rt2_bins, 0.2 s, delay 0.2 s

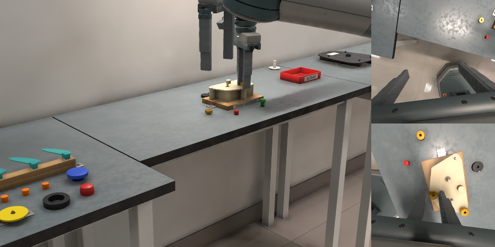R 625 -119 72, 0 0 -100, 70 -71 0, 30. L 559 259 229, 0 0 -100, 0 -100 0, 128. Camera 91 1384 491, 42 -85 -33, -90 -44 -1

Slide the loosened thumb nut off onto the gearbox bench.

0 128 128 128 128 128 43 196 128 128 128 128 128 128 0
